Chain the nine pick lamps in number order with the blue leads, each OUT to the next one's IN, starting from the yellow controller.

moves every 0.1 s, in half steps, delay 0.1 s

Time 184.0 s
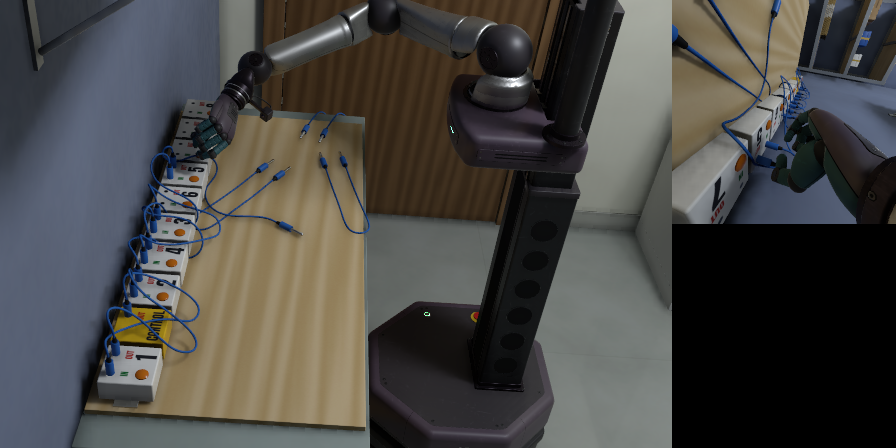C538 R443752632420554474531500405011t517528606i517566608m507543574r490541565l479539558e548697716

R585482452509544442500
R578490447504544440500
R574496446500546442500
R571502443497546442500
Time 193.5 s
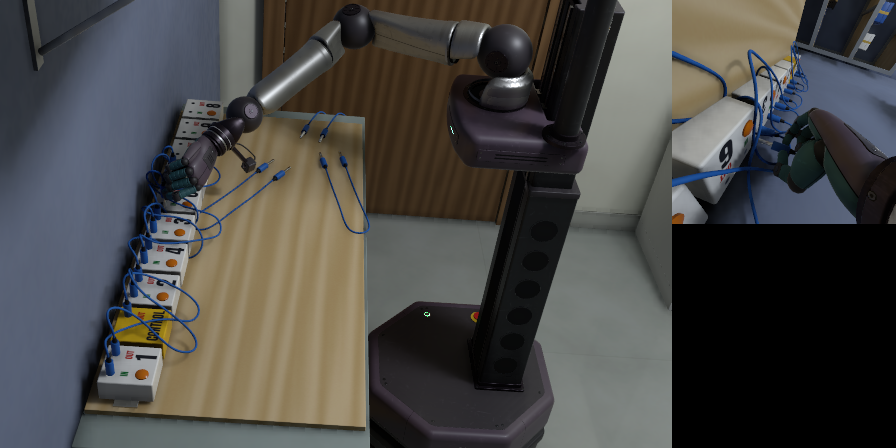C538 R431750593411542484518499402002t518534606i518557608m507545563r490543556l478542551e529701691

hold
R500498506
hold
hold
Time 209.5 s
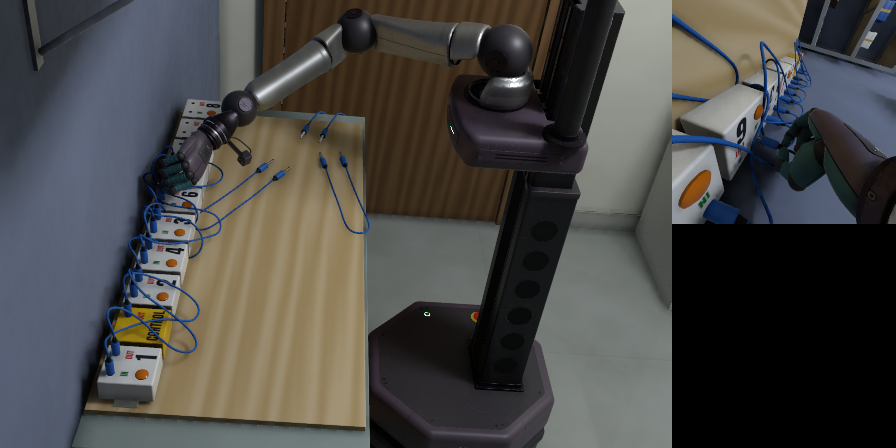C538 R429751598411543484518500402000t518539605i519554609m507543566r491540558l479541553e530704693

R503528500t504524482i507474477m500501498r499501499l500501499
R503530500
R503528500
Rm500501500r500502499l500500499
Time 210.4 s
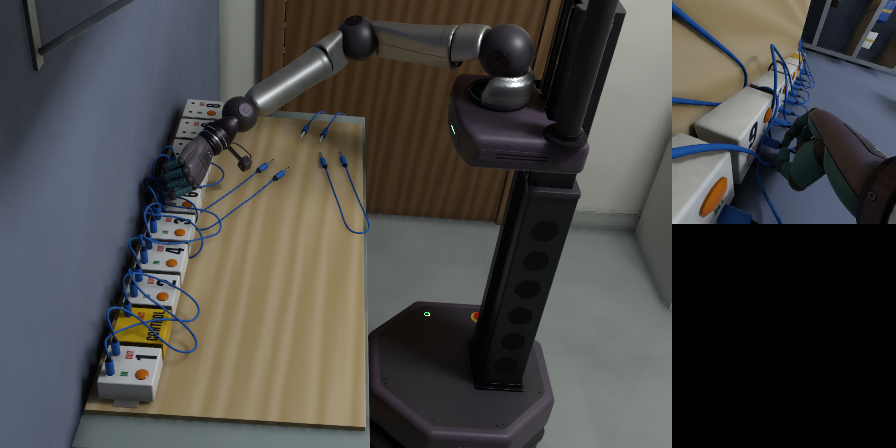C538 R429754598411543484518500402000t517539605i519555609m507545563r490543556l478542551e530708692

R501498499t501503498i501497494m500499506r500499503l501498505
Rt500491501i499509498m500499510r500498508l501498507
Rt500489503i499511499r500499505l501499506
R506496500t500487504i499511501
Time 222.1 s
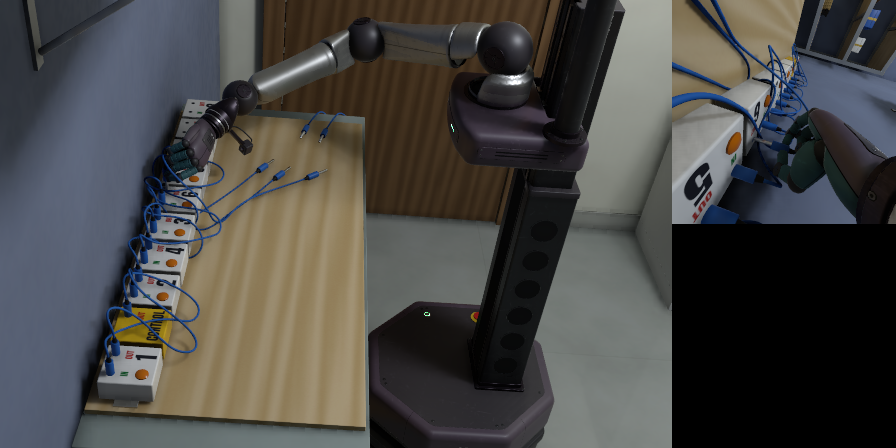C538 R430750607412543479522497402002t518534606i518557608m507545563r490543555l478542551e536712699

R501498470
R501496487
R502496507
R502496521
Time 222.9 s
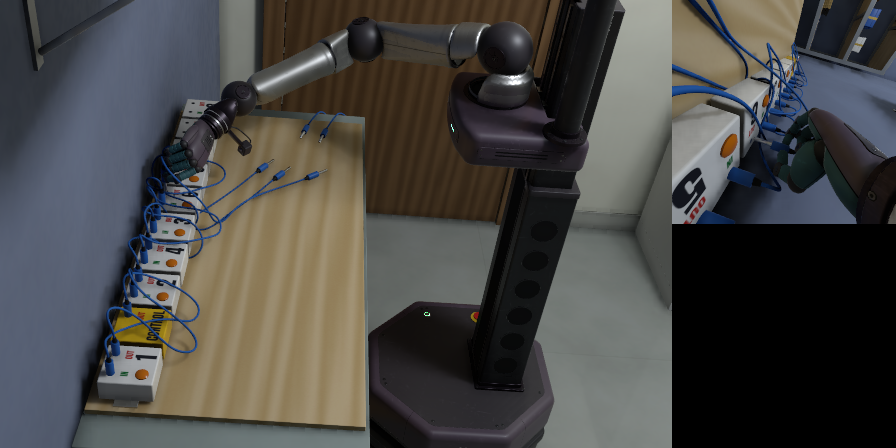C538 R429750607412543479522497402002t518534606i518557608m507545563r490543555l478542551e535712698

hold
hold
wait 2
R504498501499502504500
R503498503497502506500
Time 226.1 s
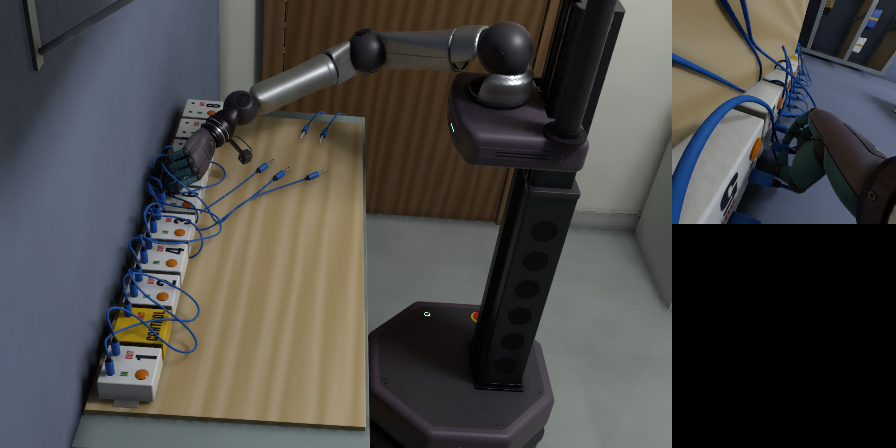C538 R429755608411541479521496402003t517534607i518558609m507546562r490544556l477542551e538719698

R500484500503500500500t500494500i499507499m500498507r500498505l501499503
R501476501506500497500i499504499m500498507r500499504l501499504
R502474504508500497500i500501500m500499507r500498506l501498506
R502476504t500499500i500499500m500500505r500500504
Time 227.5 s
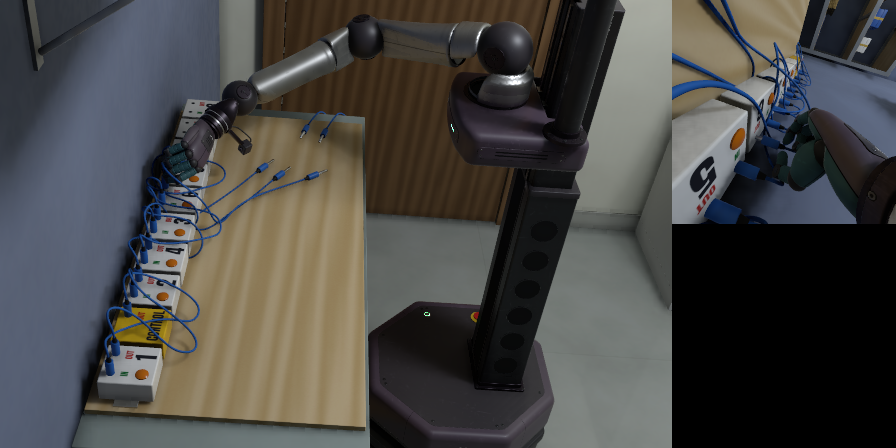C538 R429751609412543481521500402003t518533606i519560608m507543574r490540566l479539559e536710699

Rt500502500i500495500
Rt500503500i501495500
Rt500503500i500500499
Rt500503500i500501499
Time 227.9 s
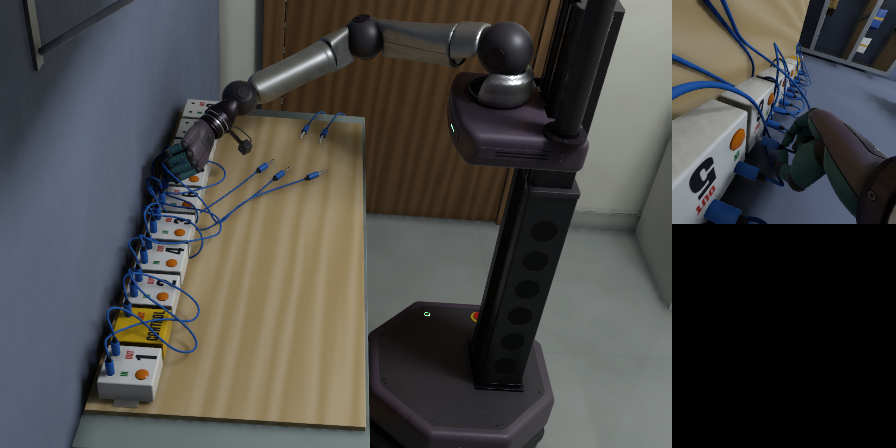C538 R429751608412543481521500402000t518536606i519555608m507543574r490540566l479539559e536710699

R501498501t500503498i501494497
Rt502513491i503484491m500500498r500500498l500500498
Rt503521484i505477483m500500497r500500497
Rt504524482i506475480m500500497l501500497
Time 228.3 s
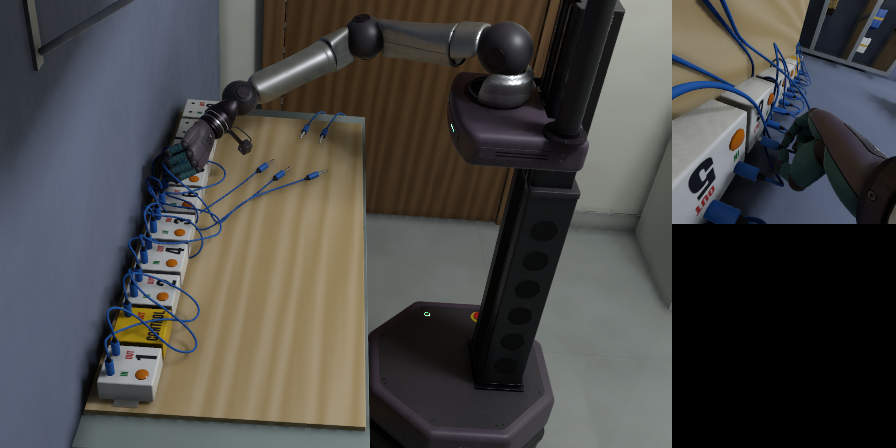C538 R429751608412543481521500402000t518538606i519554608m507543573r490540565l479539558e536710699

Rt503521485i505478483m500500497r500500497
Rt502518488i504481486m500500497r500500497l501501497
Rt501514492i503484490m500500497
Rt501512493i503486491m500500497r500500497l500500498
R503506500t501514492i503484490m500500497l500500498
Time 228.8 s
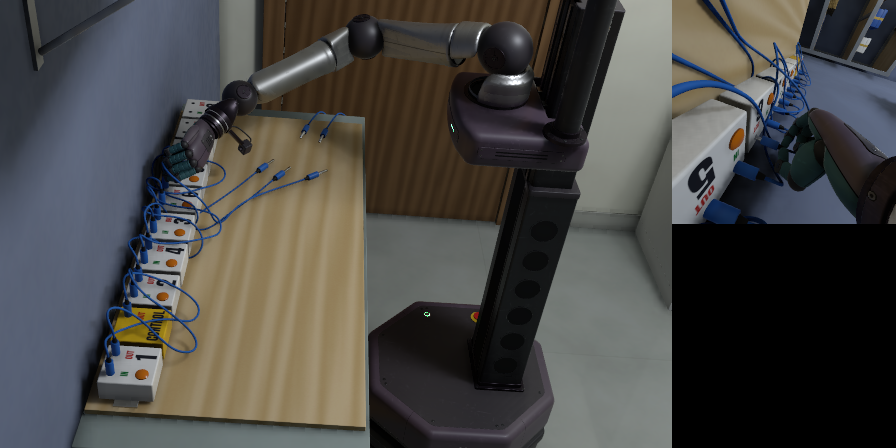C538 R429751608412543481521500402000t518538606i519553609m507543569r490540561l479540555e536710699

R501514501t502517489i504482487m500500497r500501497l500500498
R501520501t503519487i505480485m500500497l500501498
R503526500t503521485i505478482m500501498r500501498
R501532499501500499500t504523483i506476480m500501498r500501499l500501499
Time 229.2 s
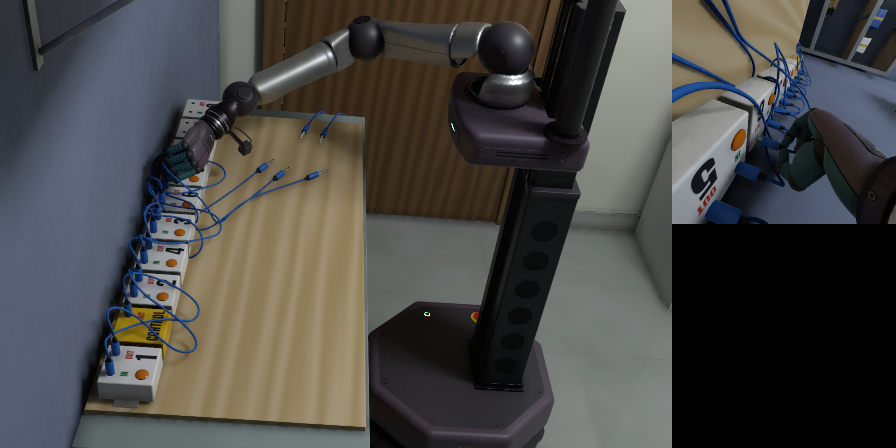C538 R429751609412543481521500402000t517538606i519553609m507543565r490541558l479540552e536711699

R501534499t505525481i507474477m500501499l500501499
R503524500m500501499r500501499
Rr499501499
Rr499501499
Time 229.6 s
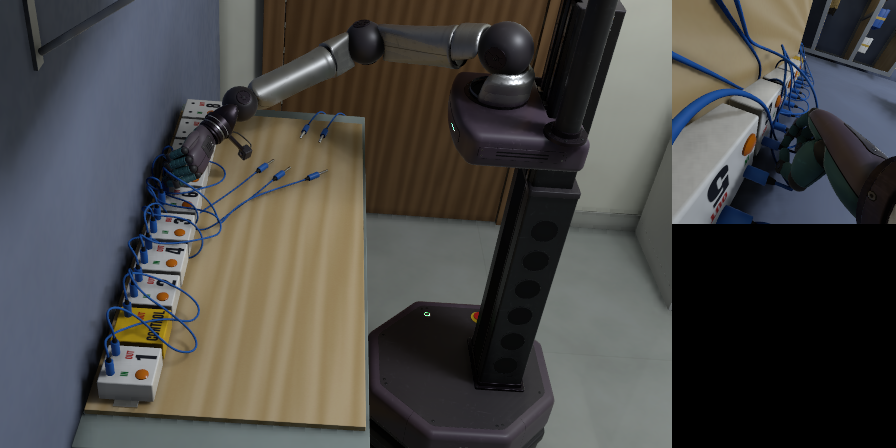C538 R429754608412543481521500402000t517538606i519554609m507545563r490542556l478542551e536713698

hold
hold
R501508501t505522484i506477480m500500501r500501501
R501500501t503511492i503489490m500499505r500500503l501498502
R501498501t501496499i500505497m499501507r500498508l500499504
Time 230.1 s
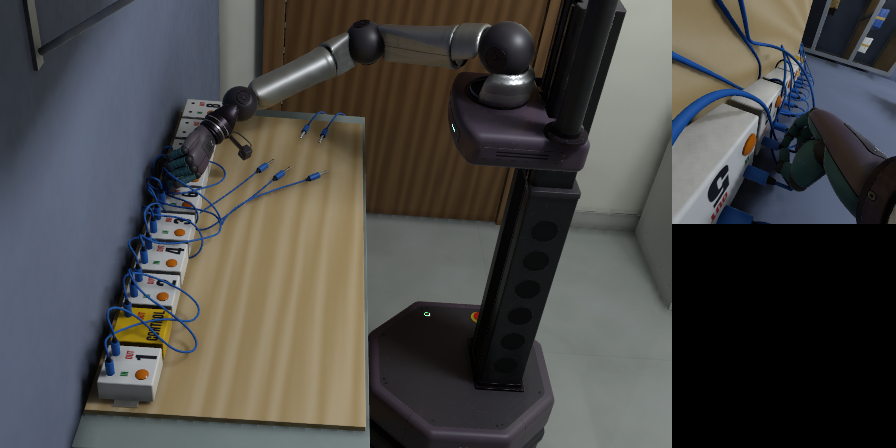C538 R429754608412543481521500402000t517538606i519554609m507545563r490542556l478542551e536713698

Rt501490502i499511499m499499509r500499506l500498505
Rt501488503i499512500r500499503
R506494500t500492502m500499504r500500502l500500502
R514490503i500503500r500500502l501500502
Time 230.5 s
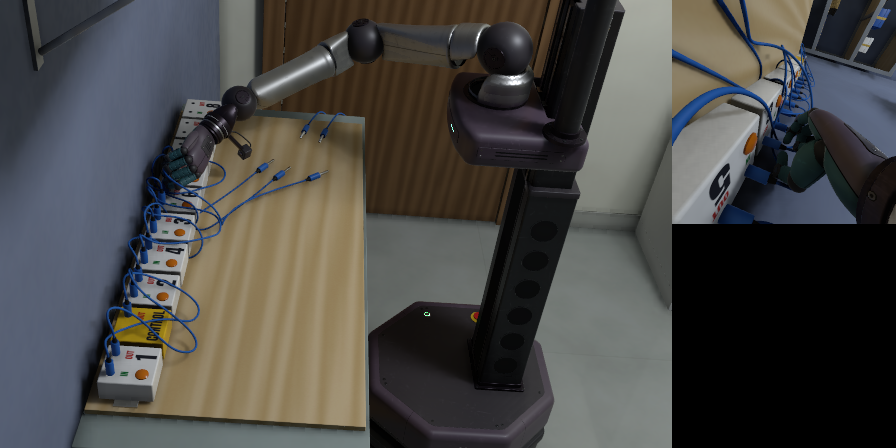C538 R429754609412544481521500402008t518531607i518563607m506544572r490541563l478539556e536712698

R527484507501500499500t500499499i500499500m500500501
R555468514501496493500m500500501r500500502l501500502
R582454521504492482500t499499499l500500502
R604446528508486466500r500499501
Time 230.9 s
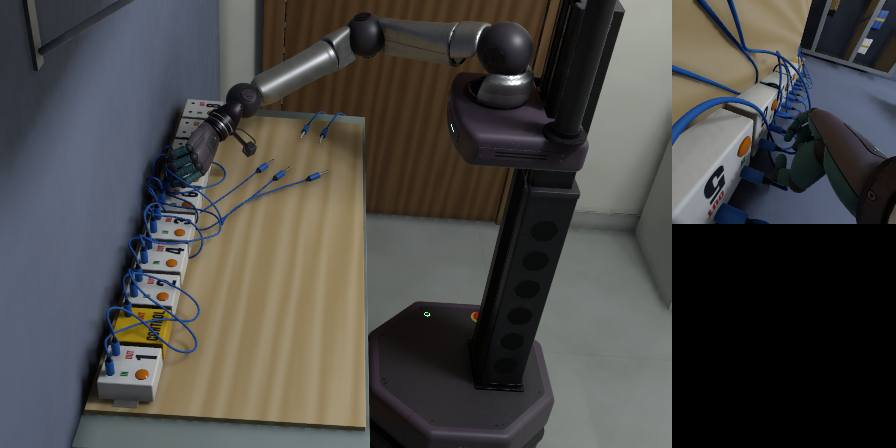C538 R433752609412545481521500402011t518528606i518565608m506544574r490541565l479539558e537708701

R614448532513482452500t500501500
R615458536519476443500
R615472541521474437500
R614488549526472436500
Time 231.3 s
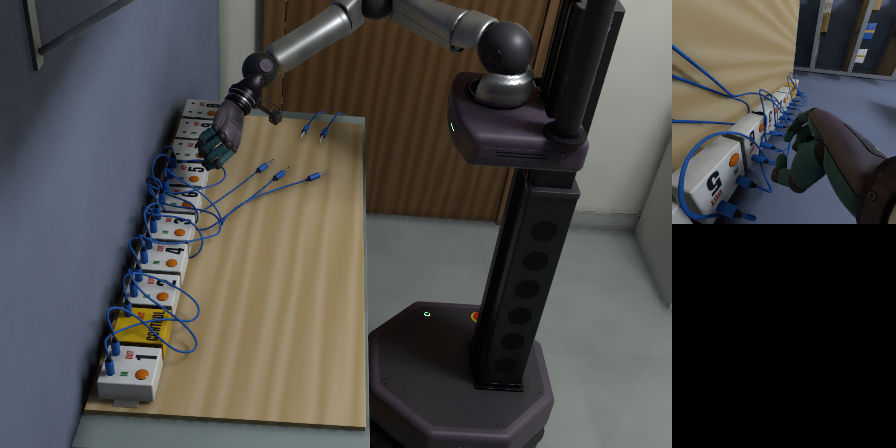C538 R451745614427564477530500405011t517528606i518565608m506544574r490540566l478539559e541688709

R613502553528472436500
R614512557530472437500e500456492
R614520557531474439500
R616526558534474438500
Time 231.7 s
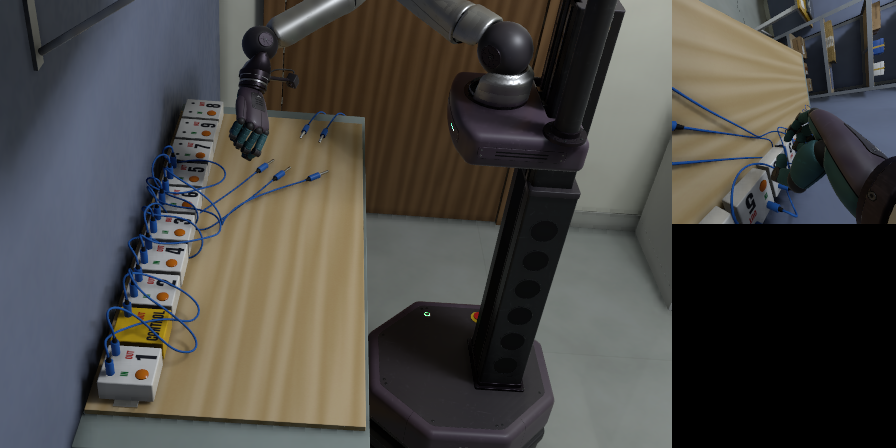C538 R468745621454586479543501410011t518529606i518565608m506544574r490540566l478539560e543676710

R614530560536472440500
R614532560538472443500
R609532557538474445500
R593526548534478455500
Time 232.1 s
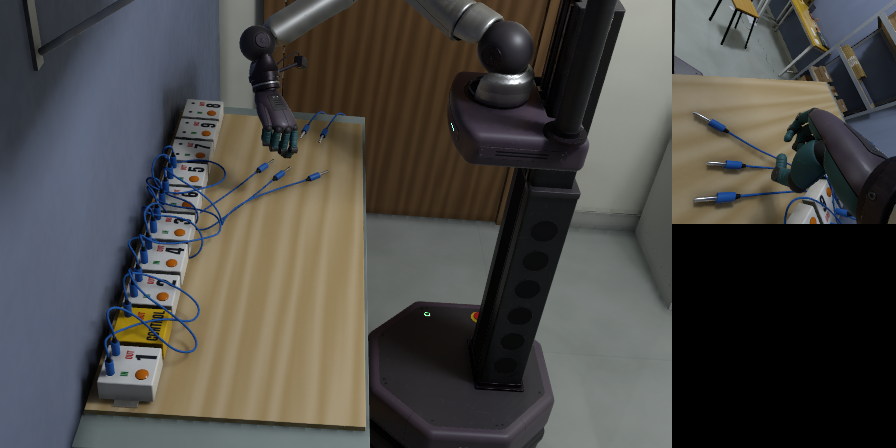C538 R491751633492600494558500419011t518529606i518565608m506544574r490540566l478539560e542671707

R570520534526484467500
R541512520517490480500
R521506509
hold
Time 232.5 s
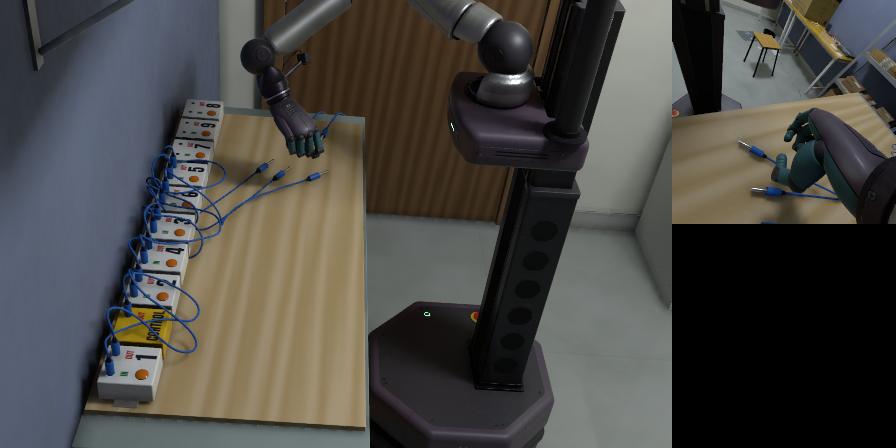C538 R504755640512599510566500425011t518529606i518565608m506544574r490540566l478539560e539668703

R504500501501498499500
hold
hold
R506512503507504493500
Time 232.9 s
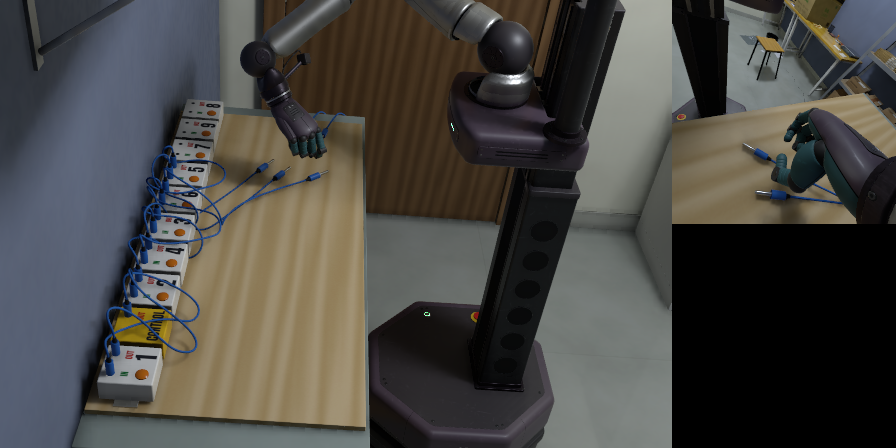C538 R505755641514598513567500426011t518529606i518565608m506544574r490540566l478539560e539668703

R510530504514508486500
R516558507521512476500e467542468
R517578508525514471500e461560463
R516584510522510474500e464568465
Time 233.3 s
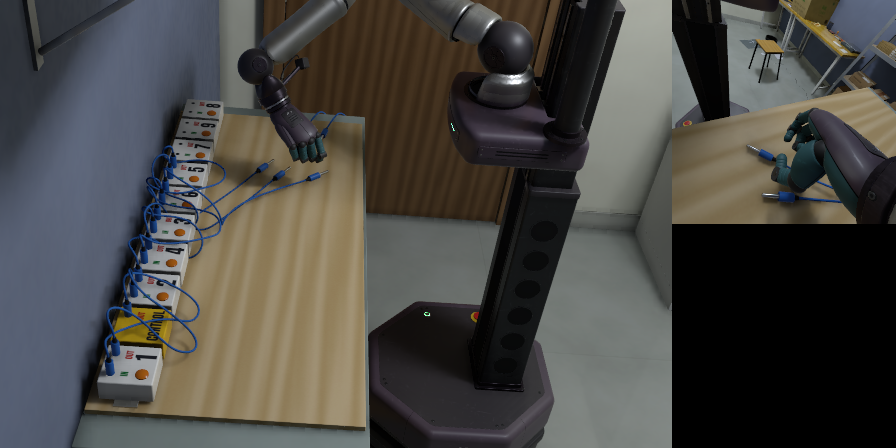C538 R506758641520597517565500424011t518529606i518565608m506544574r490540566l478539560e536671700

R511578505515508481500e471558469
R507558504e483540481
R504538501e491524489
Re499514499
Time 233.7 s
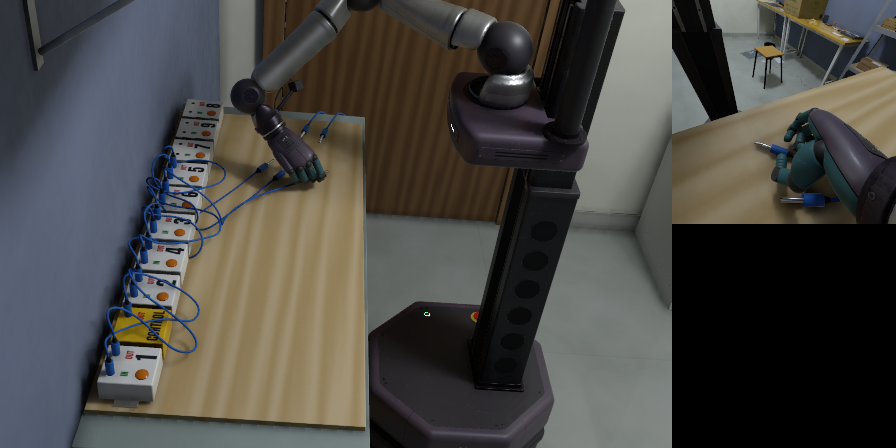C538 R509772643535590526560500420011t518529606i518565608m506544574r490540566l478539560e531681695

hold
R501500501
hold
hold
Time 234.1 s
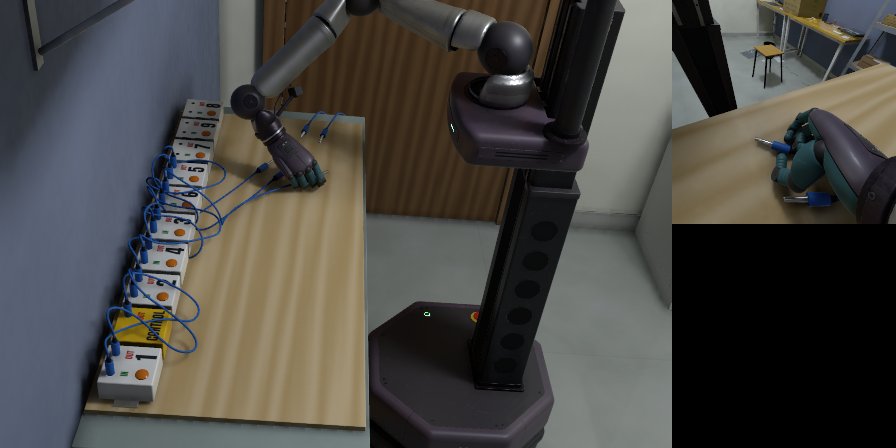C538 R509775643535590526560500420011t518529606i518565608m506544574r490540566l478539560e530682695

Rt500505500i500495500
hold
Ri500495500
Ri501495500
Rt500501500i501495500
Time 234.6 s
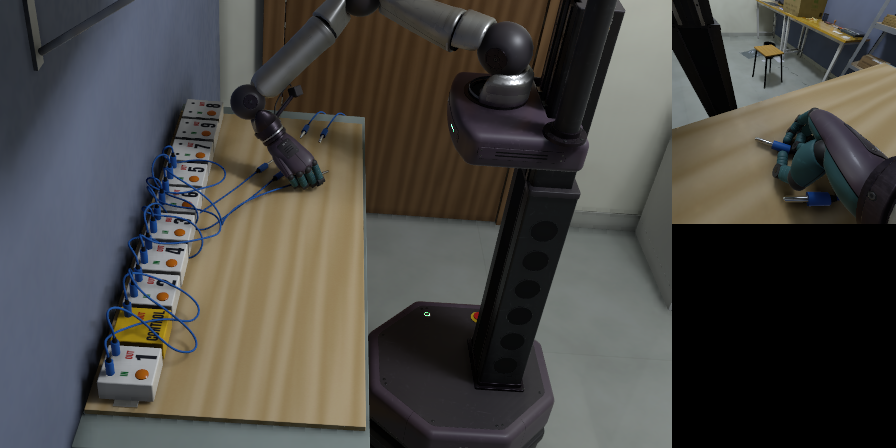C538 R509775643535590526560500420004t518533606i518560608m506544574r490540566l478539560e530683695

Rt500497500i500499500
Rt500501498i500498498m500500499r500500499l501500499
Rt501504497i501496497m500500497r500500497l501500497
Rt501506497i501495497
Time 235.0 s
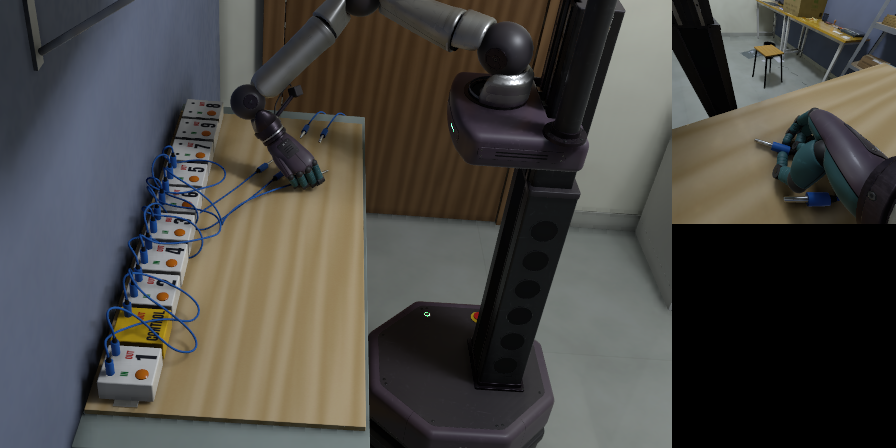C538 R509775643535590526560500420004t518532606i518558608m506544574r490540566l478539559e530682695

Rm500500497r500500497l501500497
Rt500506498i501493497m500500497r500500497l501501498
Rt500504499i501494498m500500497l501501498
Rt499502500i500496499m500500497r500500497l500500498
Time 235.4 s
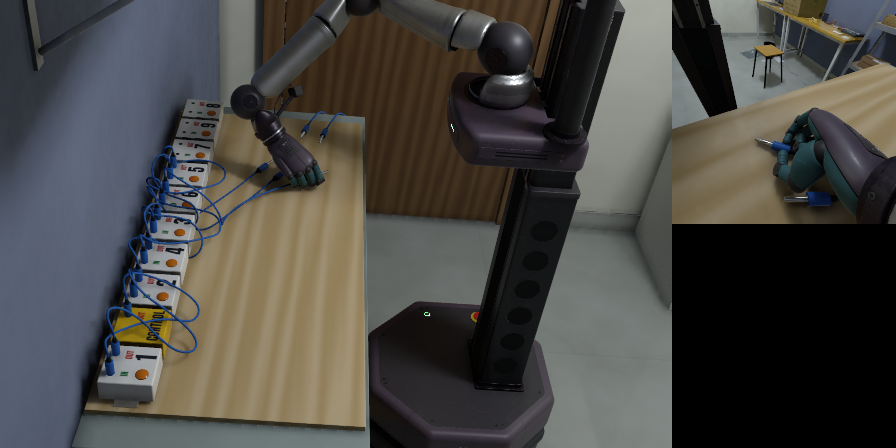C538 R509775643535590526560500420002t518534606i519558607m506544569r490540562l479540555e530683695

Ri500497499m500500497l500500498
Rm500500497r500501498
Rt500502499l500501499
hold
Rr500501499
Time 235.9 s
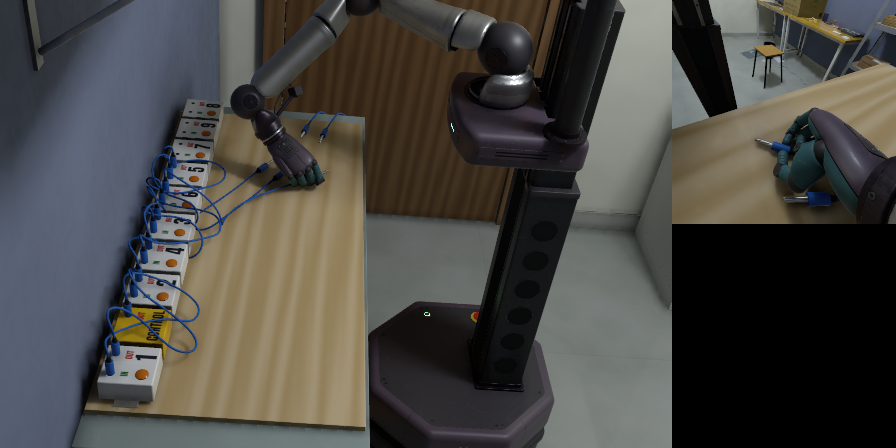C538 R509775643535590526560500420002t518534606i518557608m506544565r490541559l479541553e531682695

R503494500i501496498r500501499
R501482501m500501500
R490460502496502507500
R473436505489506517500m500501499r500501499l500500499
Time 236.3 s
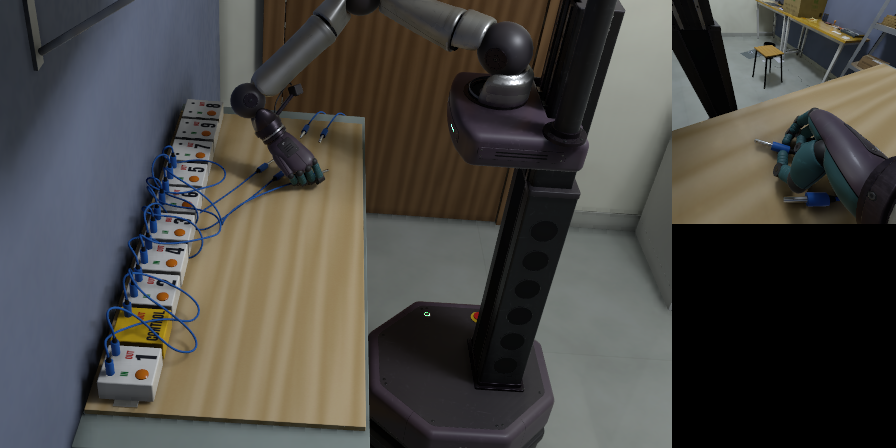C538 R509773643535590526560500420002t518534606i519557608m506544565r490542558l479541553e531682695

R452420509479510530500t500503499
R431420514471514542500t500503498
R417426514466518550500i501495497m500500499r500501499l500501499
R408436515464520557500t500504498e558486567
